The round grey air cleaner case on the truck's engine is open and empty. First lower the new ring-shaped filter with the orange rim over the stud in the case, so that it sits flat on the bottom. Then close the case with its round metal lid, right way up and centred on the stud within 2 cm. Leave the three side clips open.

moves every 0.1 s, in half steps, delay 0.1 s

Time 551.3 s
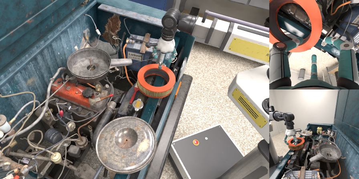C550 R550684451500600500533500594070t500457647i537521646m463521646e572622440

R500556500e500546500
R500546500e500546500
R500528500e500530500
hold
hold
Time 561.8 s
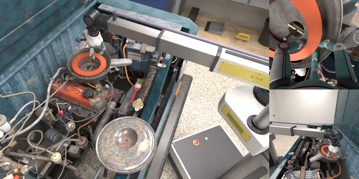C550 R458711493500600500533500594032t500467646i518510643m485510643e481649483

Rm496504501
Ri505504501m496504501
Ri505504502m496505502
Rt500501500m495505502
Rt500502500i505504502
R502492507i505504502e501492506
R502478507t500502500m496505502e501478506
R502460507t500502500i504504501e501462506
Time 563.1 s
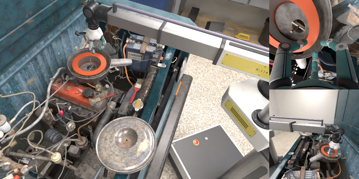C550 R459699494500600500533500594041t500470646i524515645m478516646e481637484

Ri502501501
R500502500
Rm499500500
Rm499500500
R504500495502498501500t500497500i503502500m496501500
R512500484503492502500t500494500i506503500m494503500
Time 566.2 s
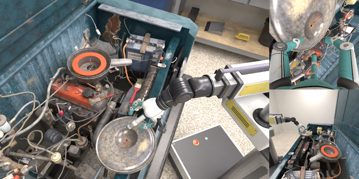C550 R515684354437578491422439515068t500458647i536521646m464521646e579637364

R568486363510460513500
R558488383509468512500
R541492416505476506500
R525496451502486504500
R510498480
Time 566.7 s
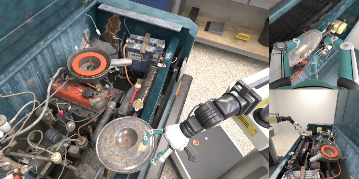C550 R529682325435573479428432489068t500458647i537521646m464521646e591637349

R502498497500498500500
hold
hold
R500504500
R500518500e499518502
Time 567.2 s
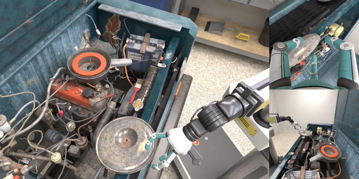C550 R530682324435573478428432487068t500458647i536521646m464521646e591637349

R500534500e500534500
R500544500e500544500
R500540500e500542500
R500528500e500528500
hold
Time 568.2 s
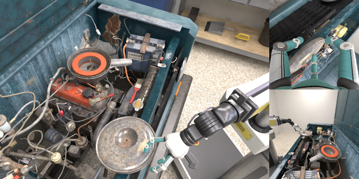C550 R529691326434573480427432490068t500458647i536521646m464521646e591646350

R493508545504524495500
R494508551504526495500
R494506551505526496500
R495504549505526496500
R498504546505526496500
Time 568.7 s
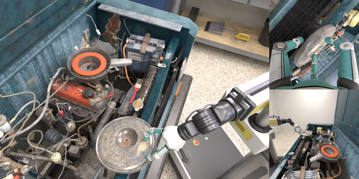C550 R528693338435576497424435504068t500458647i536521646m464521646e590646351

R501502538504522498500
R501502526504514498500
R500500513
R499500504500502500500
hold
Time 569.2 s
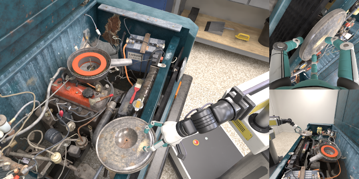C550 R528693344436577506424436511068t500458647i536521646m464521646e589646352

hold
Rt500518500
Rt500518501
Rt500527493
Rt500530486
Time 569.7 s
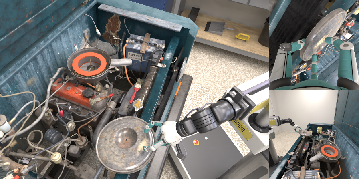C550 R528693344436577506424436512056t500476647i536521646m464521646e589646352

Rt500531480
Rt500526480
Rt500522483i500495500m500497500
Rt500518486i499489500m501492500
Rt500515488
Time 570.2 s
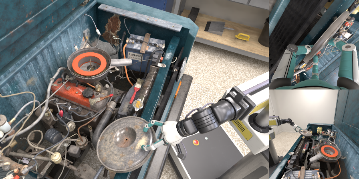C550 R528692344435576506425435512050t500497636i537531646m463528646e590646352

Rm502490500
Ri498486500
Rm503490500
hold
R492500501500500500500
R483492502502500504500
R472480504505500514500
R464470505506500522500
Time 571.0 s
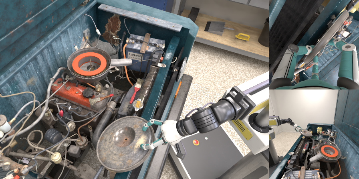C550 R525690345431572507429430511047t500500634i537531646m463527647e590646352

R458460506505500526500
R458454506506500529500
R462448507507498530500t500508494i499486500
R466446505509498532500t500506495i499486499
R471442506508498533500i499489499
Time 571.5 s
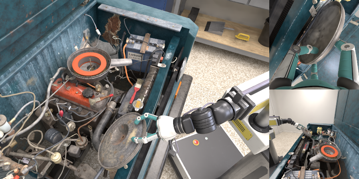C550 R514677347415551511449414507045t500504631i538525647m464523647e589646352

R472442507506498532500t500507494i498493499
R474446521504500528500i498496500
R471456538505500524500
R466470565504500515500
R463484585
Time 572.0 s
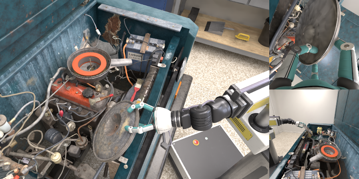C550 R506666355406533512468405504045t500503631i537525647m464524647e586646357

R464492601
R469496607500502503500
R473496610
R472496607
R469498607502502501500
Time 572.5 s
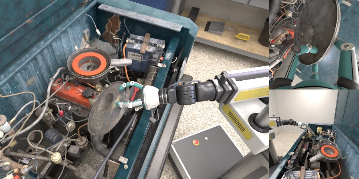C550 R498666381406532512468405504045t500503631i537526647m464524647e580646378

R468498606
R465498606
R465496606499502502500
R465496606
R465496606
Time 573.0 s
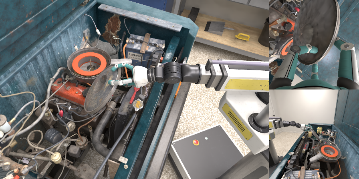C550 R489666408407533513467406505045t500503632i537526647m464524647e571646399

R467498608502502501500
R467498608
R466498605502502501500
R466496605
R463494605502502504500
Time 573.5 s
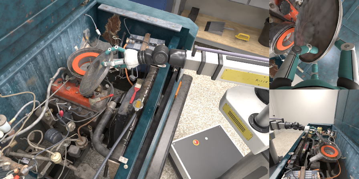C550 R480666435407533513467406504046t500504631i538526647m464524647e561646421

R465486604502502507500
R466474602502502514500
R467462598503502520500
R471456591504502521500
R475458584504502521500
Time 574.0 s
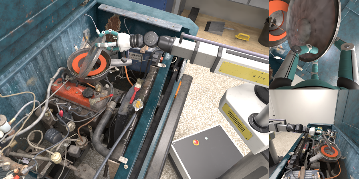C550 R471660461404522514478403503047t500504629i538527647m464527647e553646442

R483464562502502517500
R487474540500500513500
R495484516t500505498
R499492504500500503500t500504500
Rt500503501m502492499
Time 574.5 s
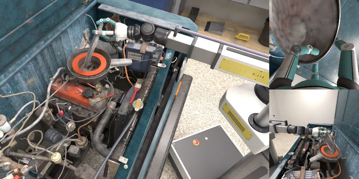C550 R468654471402514515486401502050t500506626i538528647m464527647e550646451

hold
R500496500500500503500
hold
R500502500
R501514498e501516498
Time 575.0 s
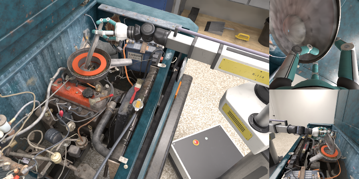C550 R468654471402513515487401501049t500506627i538528647m464527647e550646451

R501528498e501532498
R501542498e500540500
R502556501e500546500
R500558500e500548500
R500556500e498546499
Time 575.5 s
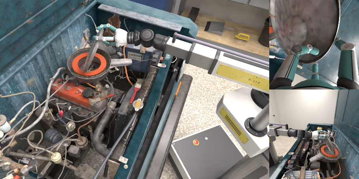C550 R468665471402514515486401502050t500506627i538528647m464527647e550656451

R497554498e498546499
R494554498e496546499
R487558500e492548501
R479556502e487548500
R472544497e482540501
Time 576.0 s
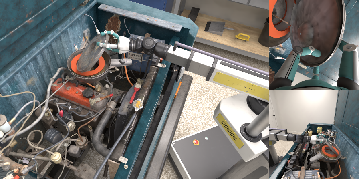C550 R472676471402512516488401502064t500511621i540535646m459538645e553669451

hold
R464518498
R463512499
R490498503t500506495i498494500m503494500
R498500503i500494500m501496500
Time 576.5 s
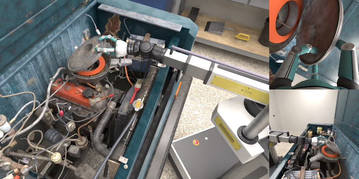C550 R468679470402513515487401501048t500504630i538526647m461526646e550672450

R498500503t500509493i501494500
R496494502500500503500m500495501
R493488502501500506500t500509492i501494500
R490486507500502507500i502494501m499494501
R486486512500502507500
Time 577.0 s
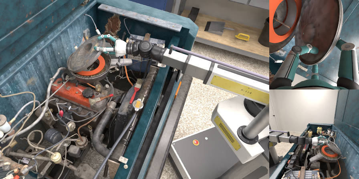C550 R467678471402511515489401501052t500505630i539527647m460529647e549671451

R485490516
R486494515
R490496510
Ri500489500
Rt500507495
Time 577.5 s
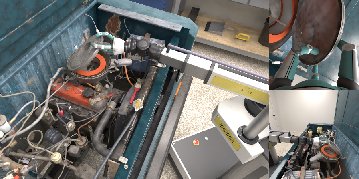C550 R464677473402509515491400502055t500506628i541532647m459529647e547671453

hold
hold
hold
hold
R498494503502500504500
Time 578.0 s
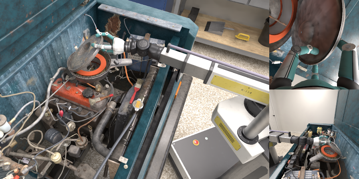C550 R464677474402509515491400502055t500505628i541531647m459529648e547671453

R498490503
R499484504504502508500
R502478501504502511500
R503474500503502512500
R506474499503500512500
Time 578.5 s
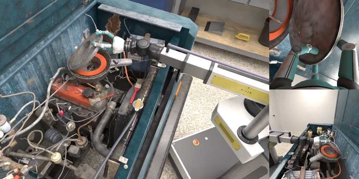C550 R464673474401503516497400500054t500504629i541530647m459529648e547671453

R506478499502500511500
R503484500501500508500
R501490498
hold
hold
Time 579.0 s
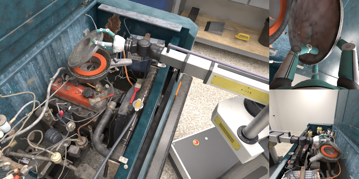C550 R465671474401499516501400499054t500505629i541530647m459529648e547671453

hold
hold
R503494500499500504500
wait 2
R500494500
hold
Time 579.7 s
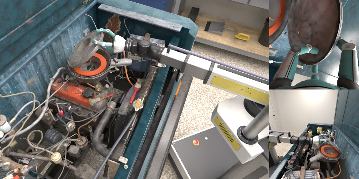C550 R465670474401498516502400499054t500504629i542529647m459529648e547672453

hold
R498490499502500504500
R496484499501500506500
R487484500500500507500
R479486502500498507500
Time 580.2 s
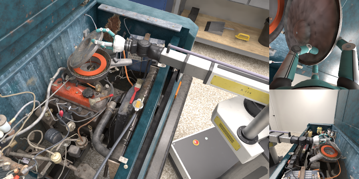C550 R464669474401496516504400499054t500504629i542530647m459530648e546671453

R471494498
R471498498500500503500
R481506498500500497500
R493512500499500492500
R508516499498500489500
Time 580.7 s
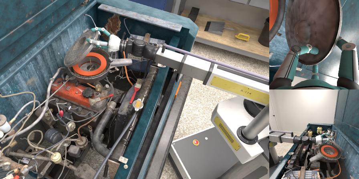C550 R458670474401496515504400499055t500505628i542530647m459530648e541672454

R520518497497500490500
R527520498497500490500
R528522496498500489500
R526524495498500489500
R526524495498500489500
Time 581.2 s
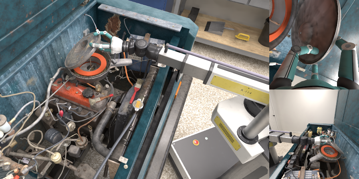C550 R463676473401507515493400501053t500506629i542526647m459527648e546672453

R525524496498500489500i499495500m501495500
R524524498498500489500
R520522497498500489500
R517518498499500492500t500506495
hold
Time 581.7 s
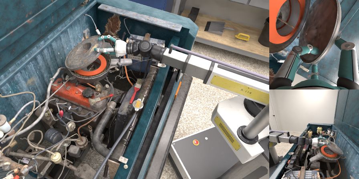C550 R468682472403517515483401502053t500507629i542525647m459526648e551672452

hold
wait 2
R503502500501500498500
R504504498500500497500
R507508498499500494500
R511512496499500492500
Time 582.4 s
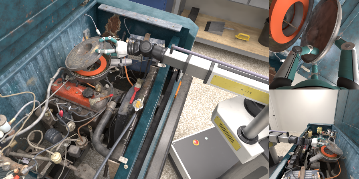C550 R470684472403519515481402503054t500507629i542525648m459527648e551672451

R516518495498500489500
R518522493497500488500
R518528496497500488500
R517528498498500486500
R516530499498500486500
